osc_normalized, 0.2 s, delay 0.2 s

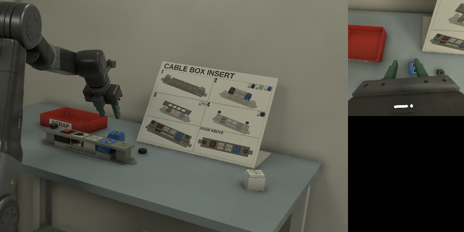R 465 454 953, 40 43 -81, 76 -65 2, 45. Base. Camera 30 -1039 1352, 40 89 -24, 92 -39 8

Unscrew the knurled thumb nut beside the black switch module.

[-0.204, 0.023, 0.009, -0.017, 0.307, -0.423, 0.18, 0.000, 0.000, 0.000]
